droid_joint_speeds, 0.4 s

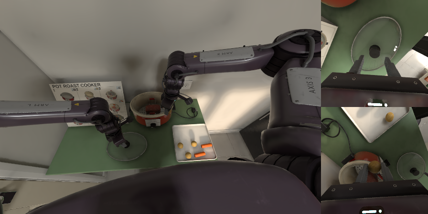R joints 105 37 -111 110 -72 8 113, 447 -128 201, 1 5 -100, -76 65 3, 34. L joints 100 38 -124 120 -62 -7 99, 366 151 105, 0 0 -100, -93 -36 0, 56. Torso joints 855. Base. Head -12 54. Camera 127 -16 696, 57 -12 -81, -21 -98 0

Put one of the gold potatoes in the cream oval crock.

[-0.16, -0.71, 0.10, -0.96, 0.04, 0.17, 0.19, 0.73, 0.00, 0.00, 0.00, 0.01, 0.00, -0.01, 0.01, 0.49, 0.000, 0.000, 0.000, 0.000, 0.00, 0.00]
